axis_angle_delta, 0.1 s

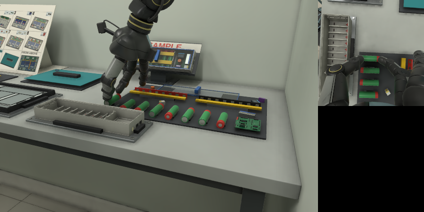R 635 179 55, -29 28 -92, 69 73 0, 39, tips 0 -32 176, 30 117 163, 0 31 178, -30 117 163. Base. Camera 467 -522 269, 37 86 -34, 92 -39 2

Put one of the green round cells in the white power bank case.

position: -2.6 0.0 2.1; rotation: 0.66 -0.25 -0.71 0.4; gripper: 2.5; thumb: 0.0 0.2 0.0; index: 0.0 -0.3 0.2; middle: 0.0 -0.5 -0.1; ring: 0.0 -0.3 0.2
base: 0.0 0.0 0.0
